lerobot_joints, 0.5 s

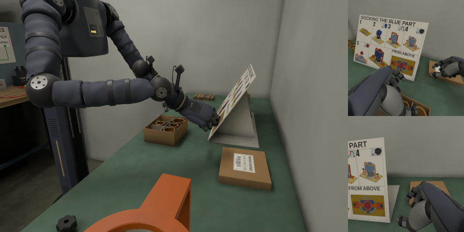R joints 21 38 -28 88 46 -38 52, 619 -222 111, 21 64 -74, 95 -31 0, 22, tips 16 21 124, 15 73 125, 6 43 74, -10 41 65, -22 39 59. L joints 31 4 -70 97 -15 -78 117, 496 -131 131, 31 -56 -77, -87 -49 0, 45, tips 15 -5 124, 15 -88 125, 6 -43 69, -10 -40 60, -22 -40 54. Torso joints 777. Base. Camera 620 -928 385, -16 93 -34, 99 17 -1
{"right_j1.pos": 20.7, "right_j2.pos": 37.7, "right_j3.pos": -27.7, "right_j4.pos": 88.2, "right_j5.pos": 46.1, "right_j6.pos": -38.1, "right_j7.pos": 51.5, "right_grip.pos": 23, "right_thumb_x.pos": 15.5, "right_thumb_y.pos": 21.0, "right_thumb_z.pos": 124.3, "right_index_x.pos": 15.4, "right_index_y.pos": 73.4, "right_index_z.pos": 125.3, "right_middle_x.pos": 6.2, "right_middle_y.pos": 43.1, "right_middle_z.pos": 74.2, "right_ring_x.pos": -9.7, "right_ring_y.pos": 40.7, "right_ring_z.pos": 65.4, "right_little_x.pos": -21.6, "right_little_y.pos": 39.5, "right_little_z.pos": 59.2, "left_j1.pos": 30.7, "left_j2.pos": 3.9, "left_j3.pos": -69.8, "left_j4.pos": 97.1, "left_j5.pos": -15.3, "left_j6.pos": -77.8, "left_j7.pos": 117.0, "left_grip.pos": 47, "left_thumb_x.pos": 14.8, "left_thumb_y.pos": -5.1, "left_thumb_z.pos": 124.3, "left_index_x.pos": 14.9, "left_index_y.pos": -87.8, "left_index_z.pos": 125.2, "left_middle_x.pos": 6.2, "left_middle_y.pos": -42.8, "left_middle_z.pos": 69.4, "left_ring_x.pos": -10.3, "left_ring_y.pos": -40.3, "left_ring_z.pos": 60.5, "left_little_x.pos": -21.5, "left_little_y.pos": -40.1, "left_little_z.pos": 54.4, "t1.pos": 776.9, "forward.pos": 0.0, "left.pos": 0.0, "turn_left.pos": 0.0}

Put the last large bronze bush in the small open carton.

{"right_j1.pos": 20.7, "right_j2.pos": 37.6, "right_j3.pos": -27.7, "right_j4.pos": 88.2, "right_j5.pos": 46.0, "right_j6.pos": -38.1, "right_j7.pos": 51.6, "right_grip.pos": 24, "right_thumb_x.pos": 15.3, "right_thumb_y.pos": 21.5, "right_thumb_z.pos": 124.3, "right_index_x.pos": 15.3, "right_index_y.pos": 73.2, "right_index_z.pos": 125.3, "right_middle_x.pos": 6.2, "right_middle_y.pos": 43.2, "right_middle_z.pos": 74.3, "right_ring_x.pos": -9.7, "right_ring_y.pos": 40.7, "right_ring_z.pos": 65.5, "right_little_x.pos": -21.4, "right_little_y.pos": 39.5, "right_little_z.pos": 59.3, "left_j1.pos": 31.9, "left_j2.pos": 16.6, "left_j3.pos": -62.7, "left_j4.pos": 102.6, "left_j5.pos": -10.2, "left_j6.pos": -75.6, "left_j7.pos": 117.7, "left_grip.pos": 48, "left_thumb_x.pos": 15.2, "left_thumb_y.pos": -4.5, "left_thumb_z.pos": 124.3, "left_index_x.pos": 15.0, "left_index_y.pos": -88.5, "left_index_z.pos": 125.2, "left_middle_x.pos": 6.2, "left_middle_y.pos": -43.7, "left_middle_z.pos": 74.4, "left_ring_x.pos": -10.2, "left_ring_y.pos": -40.2, "left_ring_z.pos": 65.4, "left_little_x.pos": -20.8, "left_little_y.pos": -38.7, "left_little_z.pos": 59.5, "t1.pos": 776.9, "forward.pos": 0.0, "left.pos": 0.0, "turn_left.pos": 0.0}
